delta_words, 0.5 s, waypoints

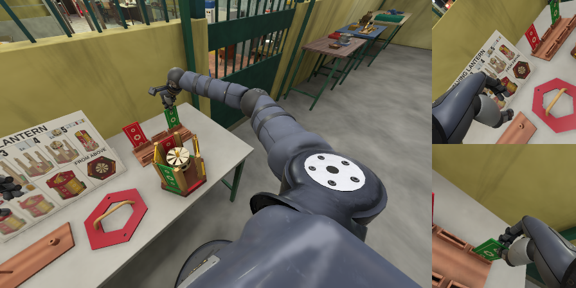R -237 437 622, -3 100 3, -69 -4 72, 0, tips 15 39 124, 24 53 126, 6 54 125, -10 40 63, -21 39 57. L -463 324 113, 1 100 0, 37 0 -93, 24, tips 15 -27 124, 23 -66 126, 6 -66 125, -10 -40 66, -22 -39 59. Base. Camera 596, 0 75 66, 100 0 0

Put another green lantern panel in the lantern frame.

R up 46 away 1t501508498i499495498m500496498r500501495l500501496 L right 0t500500500i500499500m500500500r500500500l500500499 B500500500
